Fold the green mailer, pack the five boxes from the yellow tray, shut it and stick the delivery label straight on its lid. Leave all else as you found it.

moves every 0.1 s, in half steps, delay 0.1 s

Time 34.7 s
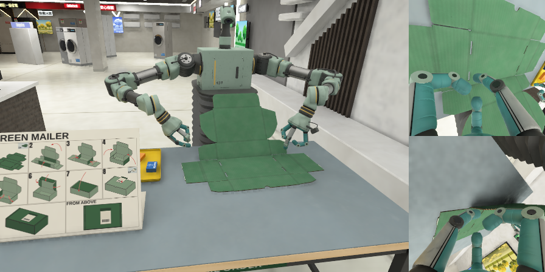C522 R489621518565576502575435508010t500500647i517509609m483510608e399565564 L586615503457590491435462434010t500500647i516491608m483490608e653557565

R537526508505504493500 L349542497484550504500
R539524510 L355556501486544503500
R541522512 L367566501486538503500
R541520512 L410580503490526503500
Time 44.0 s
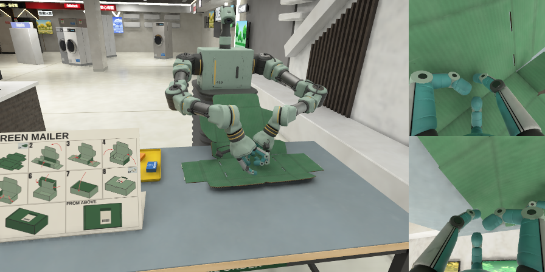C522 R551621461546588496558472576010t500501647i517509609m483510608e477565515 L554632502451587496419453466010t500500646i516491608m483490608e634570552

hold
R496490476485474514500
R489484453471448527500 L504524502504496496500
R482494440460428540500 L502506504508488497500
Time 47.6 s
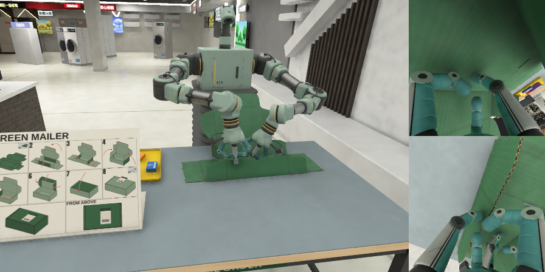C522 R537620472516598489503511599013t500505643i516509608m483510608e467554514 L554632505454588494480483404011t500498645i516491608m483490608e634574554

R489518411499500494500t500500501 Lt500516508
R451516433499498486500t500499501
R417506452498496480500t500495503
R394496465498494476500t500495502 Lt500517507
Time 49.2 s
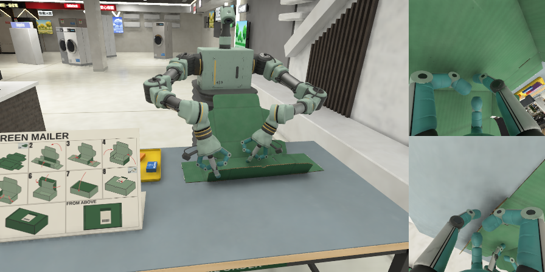C522 R517621456533594489500511599009t500500647i516509608m483510608e455559517 L554632505454588494480483404010t500499646i516491608m483490608e635574554

hold
R494506521506514497500
R488512541512530497500
R488502560519550494500
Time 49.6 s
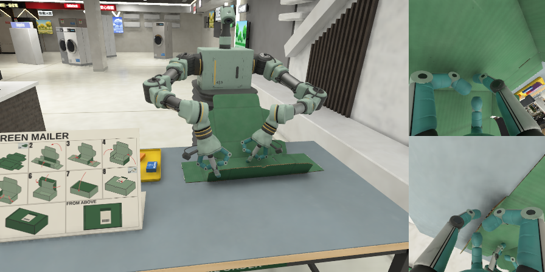C522 R517622459533594489507509599009t500500647i516509608m483510608e452560518 L554632505454588494480483404010t500499646i516491608m483490608e635574554

R497486567527566491500
R511476565533574489500
R524476560539578488500
R537478547541578492500
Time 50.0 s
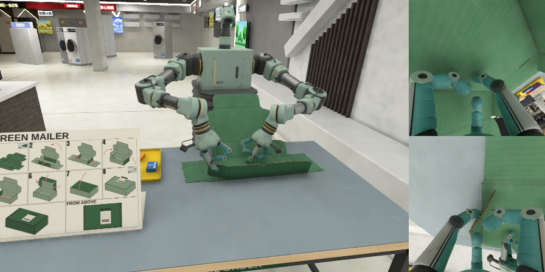C522 R518619470535593492546491588010t500498648i516509608m483510608e445561521 L554632505454589494480483404010t500499646i516491608m483490608e635574554

R544484538544578496500
R549488531542578502500t500503498
R553494529541578506500
R563500526539576508500 Lt500518509
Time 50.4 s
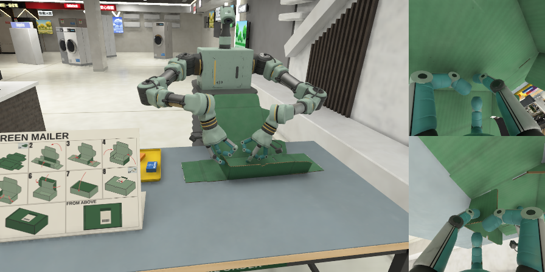C522 R525617476533594499580472553010t500499647i516509608m483510608e450562519 L554632505454588494480483404010t500499645i516491608m483490608e635574554

R569506523537570508500t500503499
R548506517527550505500
R521502512t500502499
R493496513502496500500 Lt500519508
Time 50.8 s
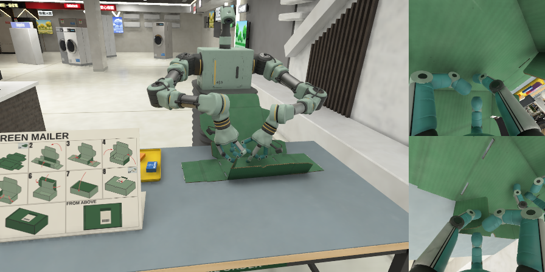C522 R534618479530595505593469520010t500501646i516509608m483510608e459563517 L554632505454588494480483404010t500499646i516491608m483490608e635574554

R484492516494472501500
R494496523488450501500
R513500529484438502500t500499500 L504518502
R527506531482430502500 L528484501504494498500
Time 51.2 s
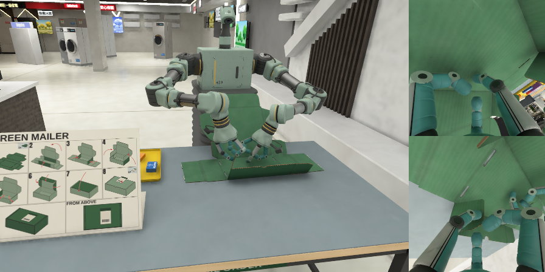C522 R533618483528596507586471542010t500501646i516509608m483510608e457562517 L554632505454588494480483404010t500499646i516491608m483490608e635574554

R531508533482428502500t500499501 L558446498508486499500
R531510533482428502500 L592428497519464504500
R530510533482428502500 L613426501527444507500t500493497
R525512530482428504500 L623444506535428510500t500486495
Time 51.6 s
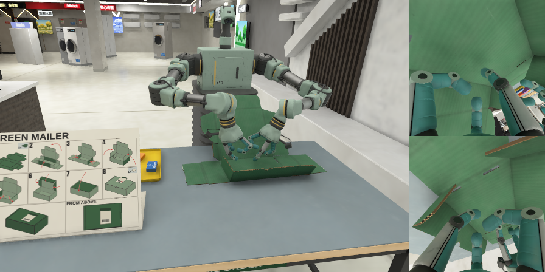C522 R538620488524597508561479577009t500500647i516509608m483510608e461560516 L567623504454588495497492400020t500515653i516491608m483490608e644568559

R523516524482428504500 L623454506537422510500t500485494
R518520518482430504500 L619464504539420510500t500491496
R518524514482430502500 L615472504539422510500
R516524515482430502500 L605486509541422512500
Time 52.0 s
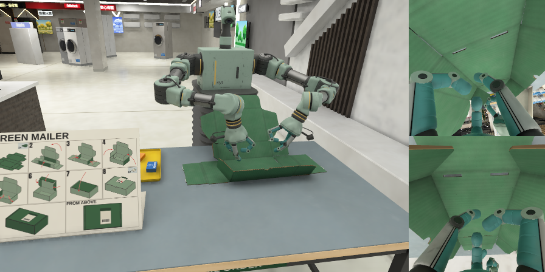C522 R542623491519598507524489597009t500500647i516509608m483510608e466558515 L588617505451587492542515411010t500501647i516491608m483490608e655565569

R516526515482428502500 L594496517541424512500
R516526515482428504500 L584508520544424514500
R514530515484432504500 L579514522546426513500
R509538511488446503500 L577520522546426513500
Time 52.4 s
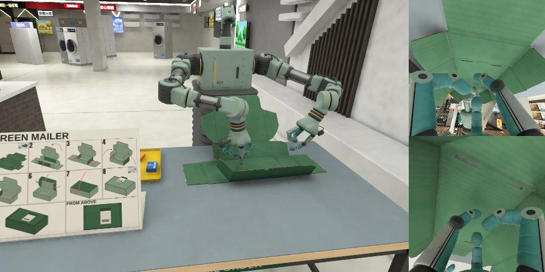C522 R545628493515599504482499598009t500500647i516509608m483510608e470558514 L604617507448585491574539445010t500500647i516491608m483490608e661566578

R505544508492462501500 L575522527546426513500
R500538504 L568522539544424516500
R500526502 L558520558540426516500
R497524506500498500500t500496502 L528518594530438519500
